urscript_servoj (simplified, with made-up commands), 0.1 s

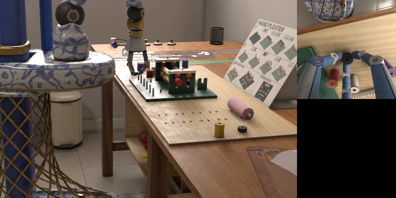R joints -20 26 17 138 -24 18 -4, 311 176 833, 0 0 -100, 48 88 0, 25, tips 0 -20 147, 19 11 147, -17 10 148. Torso joints 536. Base. Camera 325 -1908 1338, 2 96 -29, 100 -2 2
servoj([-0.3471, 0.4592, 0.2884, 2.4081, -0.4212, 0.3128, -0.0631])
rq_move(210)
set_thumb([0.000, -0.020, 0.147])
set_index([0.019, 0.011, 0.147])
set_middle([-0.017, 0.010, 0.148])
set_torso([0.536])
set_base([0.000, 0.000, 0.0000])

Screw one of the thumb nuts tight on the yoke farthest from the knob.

servoj([-0.2250, 0.3558, 0.4154, 2.4049, -0.3467, 0.4281, -0.2043])
rq_move(243)
set_thumb([0.000, -0.005, 0.140])
set_index([0.000, 0.000, 0.137])
set_middle([0.002, -0.001, 0.136])
